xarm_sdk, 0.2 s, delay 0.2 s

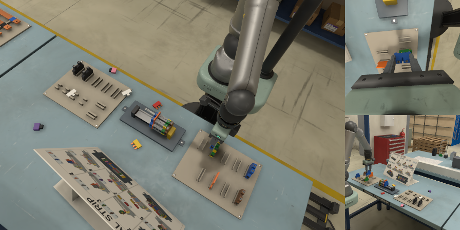R 406 102 130, 0 0 -100, -100 0 0, 37. Base. Camera 816 75 840, -48 -17 -86, -51 85 12
arm.set_servo_cartesian([406.2, 101.6, 129.8, 180.0, 0.1, -89.9])
arm.set_gripper_position(285)
base.move(0.0, 0.0, 0.0)

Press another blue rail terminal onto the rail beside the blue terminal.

arm.set_servo_cartesian([415.4, 2.8, 147.6, 180.0, -0.1, -90.0])
arm.set_gripper_position(209)
